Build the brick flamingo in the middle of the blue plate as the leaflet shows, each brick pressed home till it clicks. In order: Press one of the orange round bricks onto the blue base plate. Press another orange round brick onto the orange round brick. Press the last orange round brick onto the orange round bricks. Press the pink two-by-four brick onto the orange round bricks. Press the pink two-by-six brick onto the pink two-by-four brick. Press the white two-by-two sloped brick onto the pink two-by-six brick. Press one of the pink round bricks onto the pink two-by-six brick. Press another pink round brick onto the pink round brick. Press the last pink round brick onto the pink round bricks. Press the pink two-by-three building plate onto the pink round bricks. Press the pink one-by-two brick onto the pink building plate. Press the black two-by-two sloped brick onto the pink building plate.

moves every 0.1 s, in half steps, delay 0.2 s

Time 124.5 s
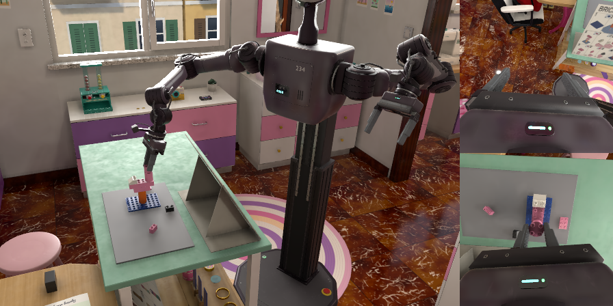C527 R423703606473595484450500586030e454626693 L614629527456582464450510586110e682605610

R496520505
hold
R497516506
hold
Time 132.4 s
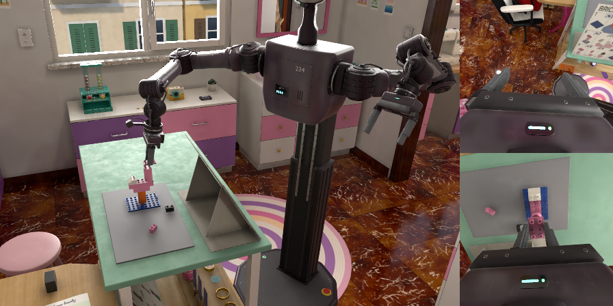C527 R425696607484599494466500594031e450618685 L614629527456582464450510586110e682605610

R499516503
R497510504
hold
hold
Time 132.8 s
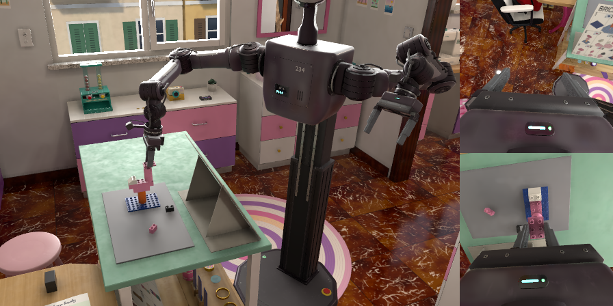C527 R425699606484599494466500594031e450617685 L614629527456582464450510586110e682605610

hold
hold
R499504503
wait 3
R502506504499500498500
R502510504
R497510504
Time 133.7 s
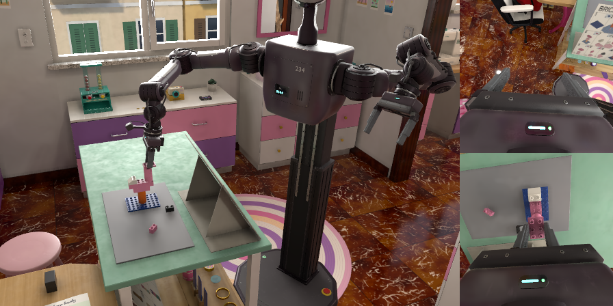C527 R425699606484599494466500594031e450618685 L614629527456582464450510586110e682605610

R497510504
R497512504
R497516504
hold
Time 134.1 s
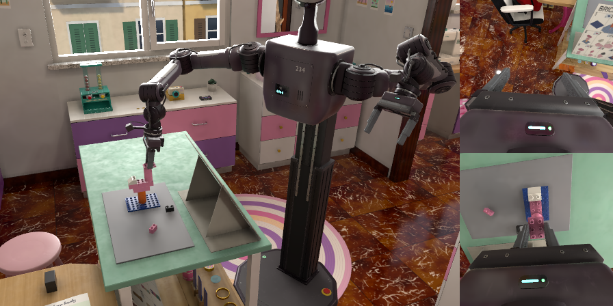C527 R425700606485599494466501594031e450618685 L614629527456582464450510586110e682605610

R497516504
R497516504
hold
R496516505501500497500
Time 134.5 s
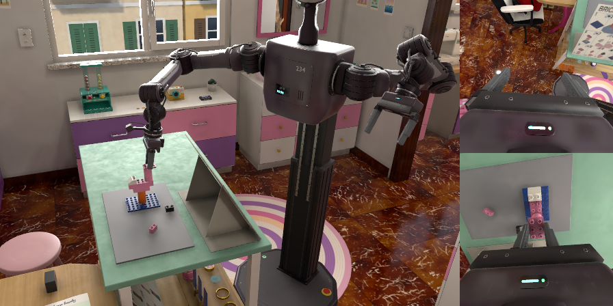C527 R425701606485599494466501594031e450618684 L614629527456582464450510586110e682605610

hold
hold
hold
R497510504500500500500
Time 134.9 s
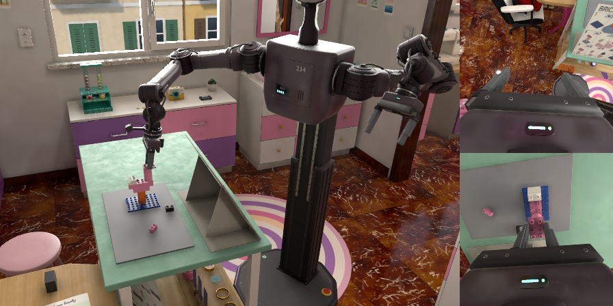C527 R425701606485599494466501594031e450618684 L614629527456582464450510586110e682605609

R500506504500500500513
R500504504
R500502504
hold
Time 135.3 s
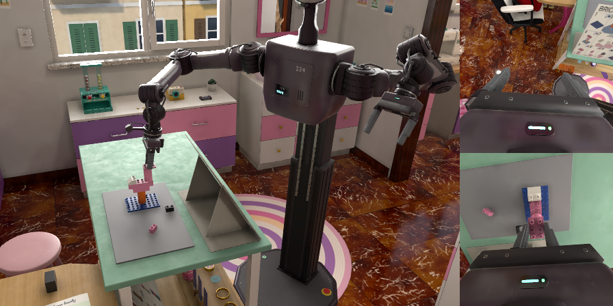C527 R424701606485599494466500594031e450618684 L613629527456582464450510586110e682605610

hold
hold
hold
hold
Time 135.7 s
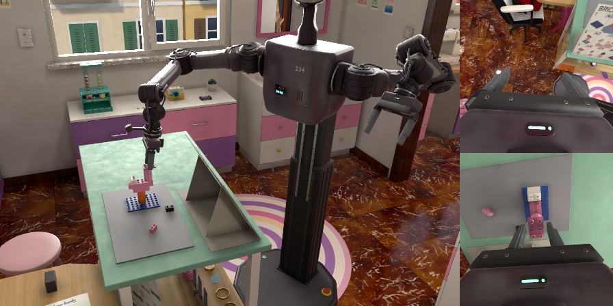C527 R424701606485599494466500594044e450618684 L614629527456582464450510586110e682605610

R498476501498502501506e492488472
R502452495498504501500e489472467
R508450468497512504500e485470442
R513466439498520508500e481468410
R516494419498524510500e483470384
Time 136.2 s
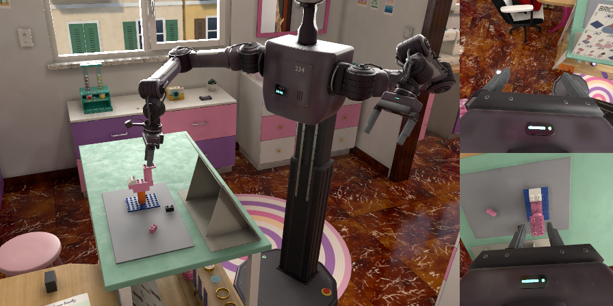C527 R425694605484599494469501595044e449613682 L613629527456582464450510586110e682605610

R515518413498526510500e492472366
R516532415500526509500e502478356
R516534416498524510500e515482354
R517534418498524510500e528494353
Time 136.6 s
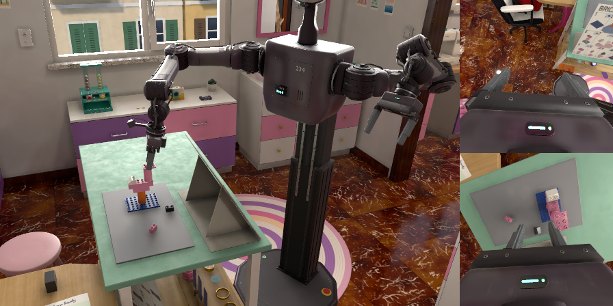C527 R428692589477597496484501599050e447609667 L614629527456582464450510586110e682605610

R517538421498524510500e544512354
R516552428501524511500
R513564439501524511500
R510580459500524509500
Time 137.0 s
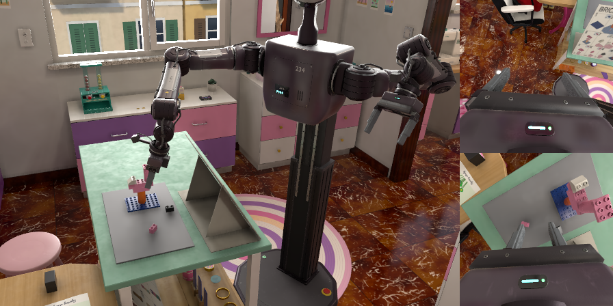C527 R432700569470595501503500600050e451608641 L614628526456582464449510586110e682605610

R507588478500524509500
R503588496501522511500
R502580508502520508500
R501560511501514506500
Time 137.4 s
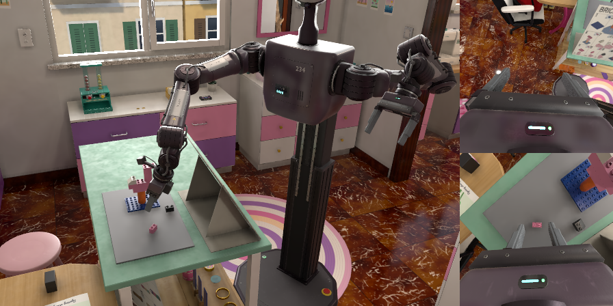C527 R434719558463592510524500597050e466622619 L614628526456582464449510586110e682605610

R501536511500506504500
R501518511
R502506512500500500500
R501500511
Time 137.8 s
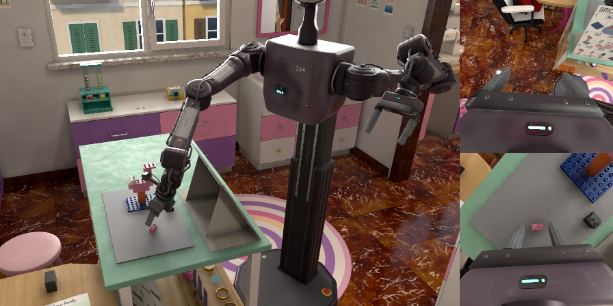C527 R434730558460591514533500594050e473630615 L614628526456582464449510586110e682605610

hold
R500502509
R501518511
R503536514500502500500
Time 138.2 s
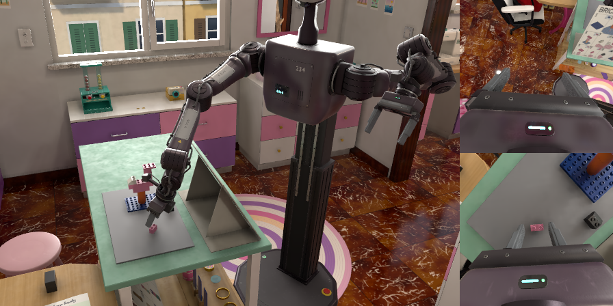C527 R434731558460591514533500594050e473630615 L614628526456582464449510586110e682605610

R504538512
R505528509e578542463
R506516515501500502500e564530470
Re544514476
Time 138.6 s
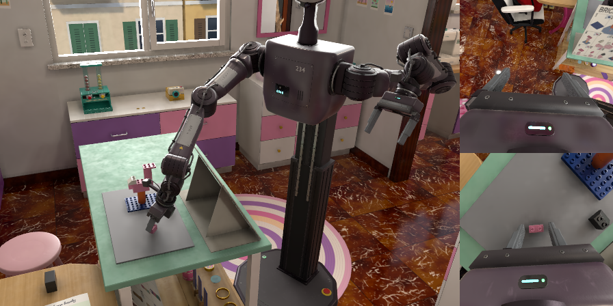C527 R434738558460591514534500594050e481637611 L614628526456582464449510586110e682605610

hold
R503492514500500500470
Re526502484
Re511498492
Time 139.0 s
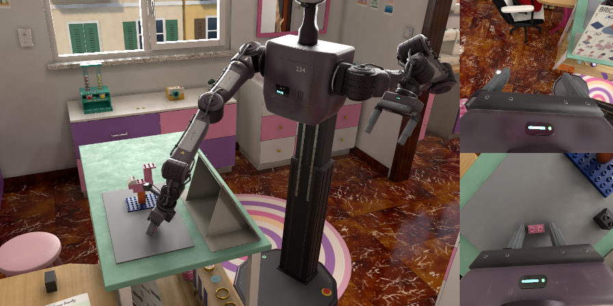C527 R434740559460590516534499594050e485639609 L614628526456582464449510586110e682605610

Re501496497
Re499496498
Re515496490
Re527500483
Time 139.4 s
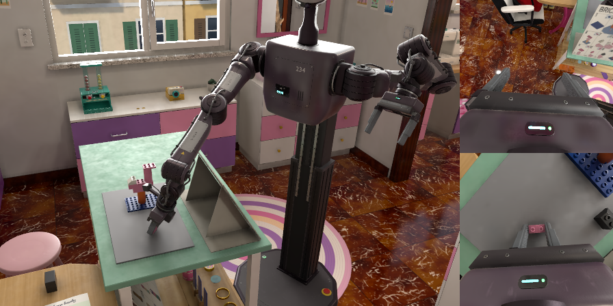C527 R434740558460590516534498594031e483639611 L614629526456582464449510586110e682605610

Re527500483
Re526498481
R506494515e526498481
Re527500483
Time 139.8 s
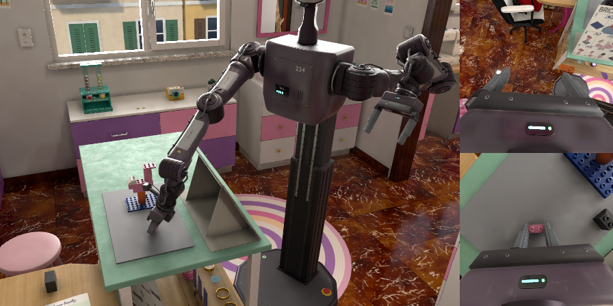C527 R434740559460590516534498594031e483639611 L614629526456582464449510586110e682605610

Re527500483
Re525498482
Re525498482
Re527500483
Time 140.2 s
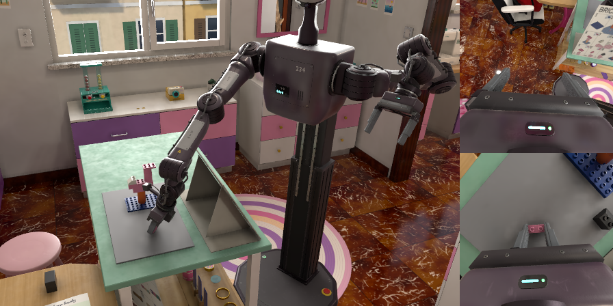C527 R434740559460590516534498594031e483639611 L614628526456582464449510586110e682605610

Re527500483
R503494514498498501500 L499502507500500500500
R501478511496496500500
R503458510
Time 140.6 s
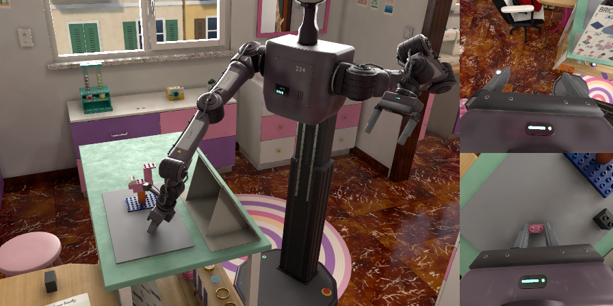C527 R434740559460590516534498594031e482639611 L614629526456582464449510586110e682605610

R499448512498496501500
R500442513500488500500
R498430517500482500500
R494424523499478498500
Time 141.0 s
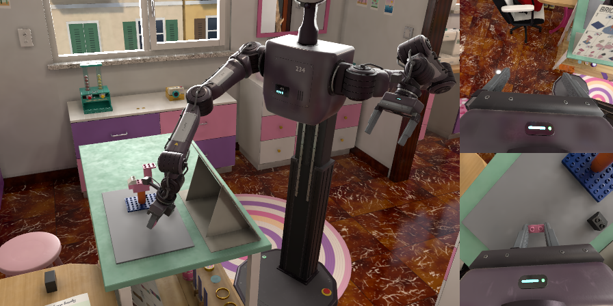C527 R434731559459590513530500595031e468631620 L614629526456582464449510585110e682605611

R489422542499474498500
R484422563500470500500
R479430579500470500500
R475440588500470500500
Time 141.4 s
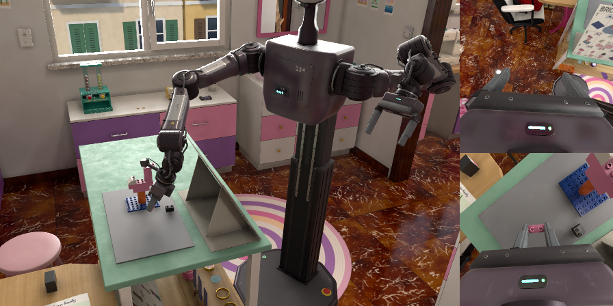C527 R432714566458591504512501599031e454620638 L614629526456582464449510585110e682605611

R474448591500470500500
R475450593502470499500
R475450593500468500500
R474456591500470500500
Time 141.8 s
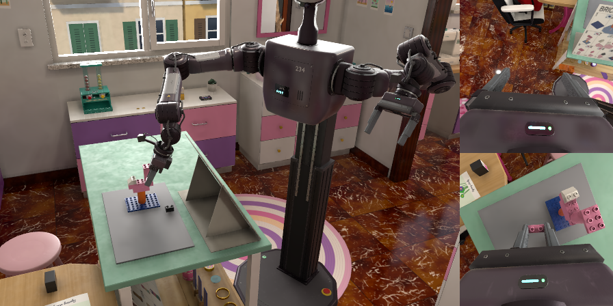C527 R427700584457590494489501599031e447612665 L614629527456582464449510586110e682605610

R477476585499474498500
R481496571499478498500
R487514543500488500500
R493522517500496500500
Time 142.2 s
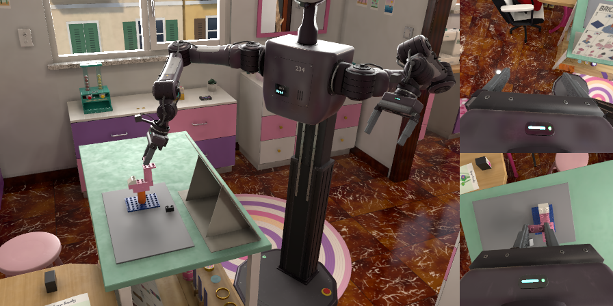C527 R422691603460590485468502595031e451609691 L614629527456582464449510586110e682605610

R497518504
hold
hold
hold
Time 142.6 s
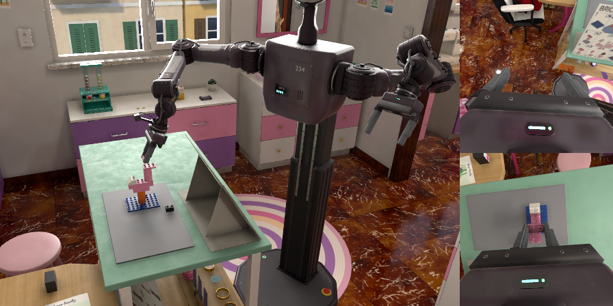C527 R421694606460590484464501593031e451610693 L614629526456583464449510586110e682605610

hold
R499504503
R498508496502502499500
R496510493504502498500 L497498504
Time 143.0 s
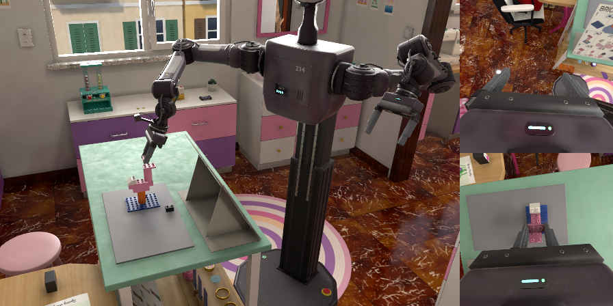C527 R421694606460590483464502593031e451610693 L614629527456582464449510586110e682605610

R497510495504502498500
R499510503
R500508504
R499508507
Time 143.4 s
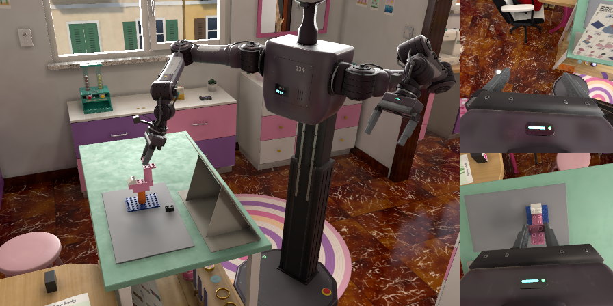C527 R421696605461591486466500594031e450610689 L614629526456583464449510586110e682605610

hold
hold
hold
hold
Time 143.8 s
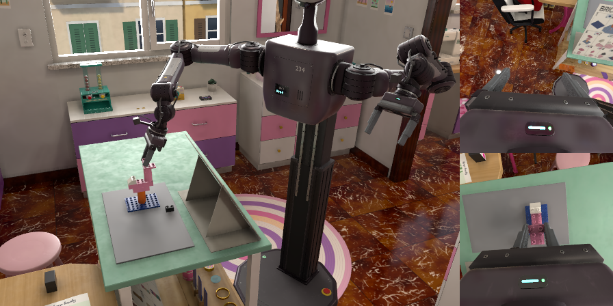C527 R421697605461591486466500594031e450610689 L614629527456582464449510586110e682605610

hold
hold
R499506503
R501510502
R499510503
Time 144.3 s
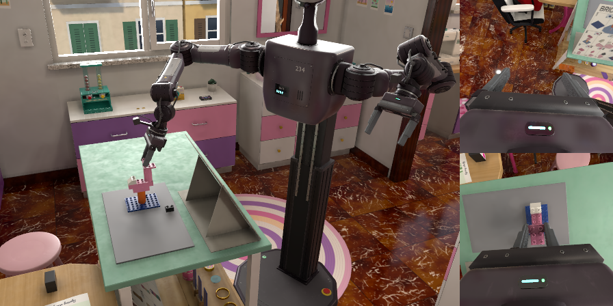C527 R421697605461591486466500594031e450610689 L614629526456582464449510586110e682605610

R497508504
hold
R497508504
R497510504
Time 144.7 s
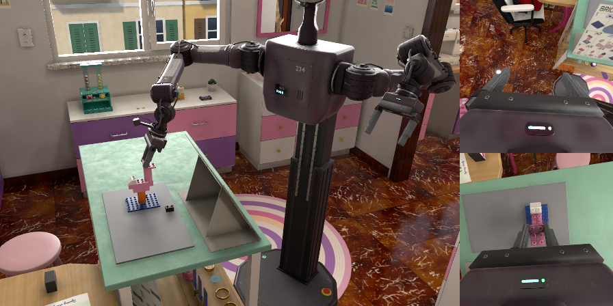C527 R421698605461591486466500594031e450611689 L614629526456582464449510586110e682605610

R498512505
R498512505
R497512504
hold
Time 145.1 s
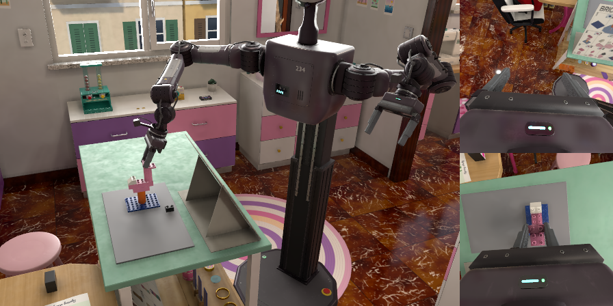C527 R421698605461591486466500594031e450611689 L614629526456582464449510586110e682605610

hold
hold
R497510504
R499506503499500498513
hold
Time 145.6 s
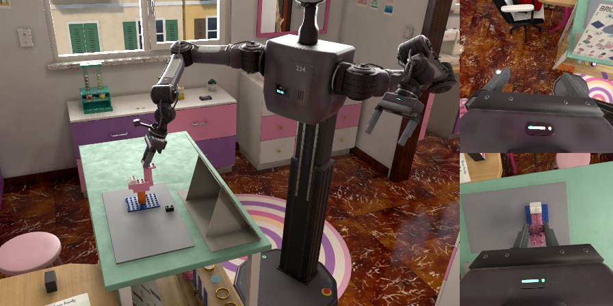C527 R421698605461591486466499594031e450611688 L614629526456582464449510586110e682605610

R499504503
hold
hold
R500500504
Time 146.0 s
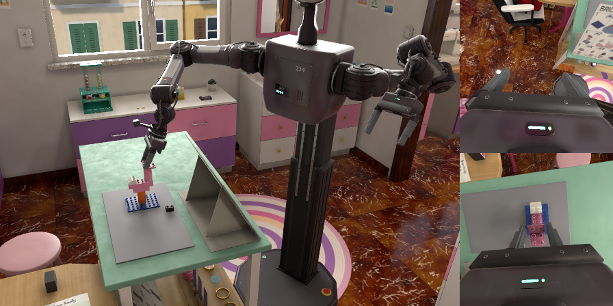C527 R421699605461591486466500594044e450611688 L614629526456582464449510586110e682605610

hold
hold
hold
R499478503500496500506
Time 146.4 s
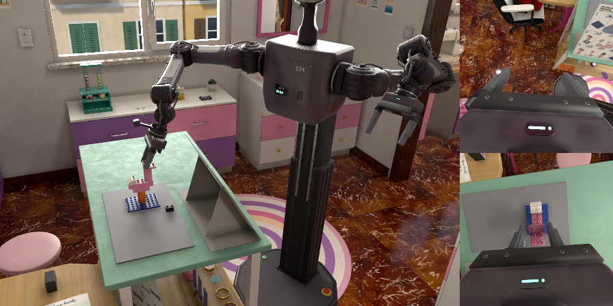C527 R421698605461591486466500594044e450611689 L614629526456582464449510586110e682605610

R503454501499492498500
R514454492502482495500
R526466484504470491500
R534480475504464491500
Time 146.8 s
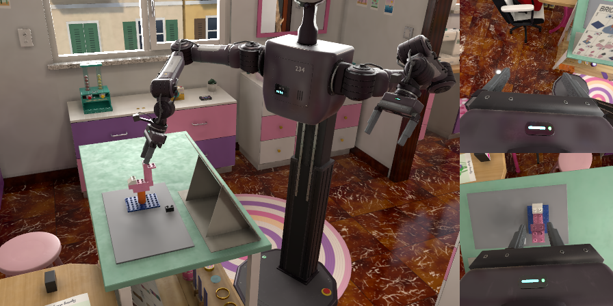C527 R422692604463591484461500592045e451609691 L614629526456582464449510586110e682605610

R539492470504464491500
R540502469507464492500
R542508468507464492500e482494437
R540514469507464492500e481492435
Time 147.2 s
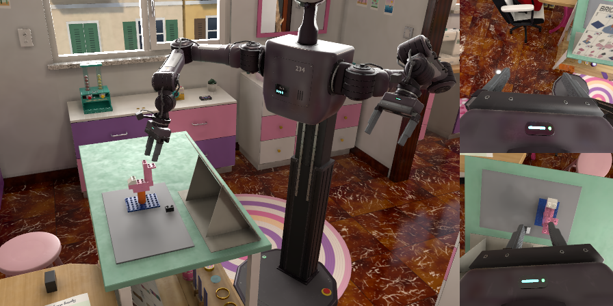C527 R430687598474594479438500579050e450608689 L614629526456582464449510586110e682605610

R539518472508464494500
R537526476508464494500
R534534479508464494500
R528540485509464495500
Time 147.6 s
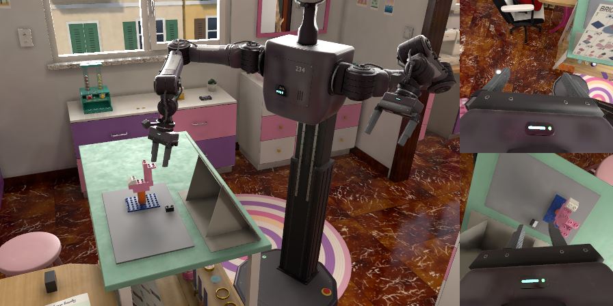C527 R440691590486597480417500555050e448608680 L614629526456582464449510586110e682605610

R523546488509464495500
R515550494509464495500
R509552500508464498500
R505554504508464498500
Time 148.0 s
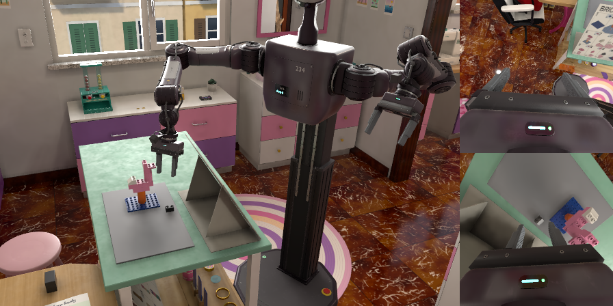C527 R445699586494598484406500534050e447610673 L614629526456582464449510586110e682605610

R502554508510464497500
R500554509511464499500
R498554510509464500500
R499552512509464500500
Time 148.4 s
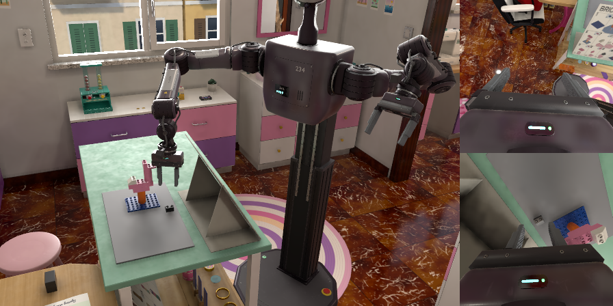C527 R446712587500600491400500502050e447614664 L614629526456582464449510586110e682605610

R500552516510466502500
R496554518506472503500e507510442
R495554521505478502500e509514452
R493546522503488501500
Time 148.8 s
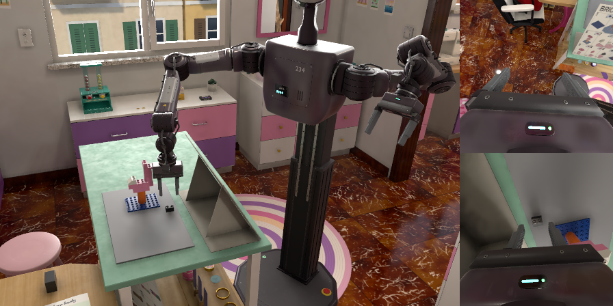C527 R446722589500600498402500479050e448616659 L614629526456582464449510586110e682605610

R495538521
R496522514
R499508507
hold
